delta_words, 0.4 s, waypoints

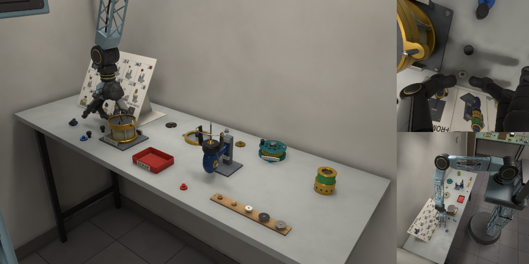R -359 590 1325, 0 100 -1, -91 0 41, 24, tips 0 -25 158, 30 124 157, 0 23 160, -30 125 157. Base. Camera 619, 0 44 90, 100 0 0

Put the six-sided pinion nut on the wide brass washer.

R right 1 down 20 tipaway 0 open 1t500500499i500501499m500500500r500500499 B500500500
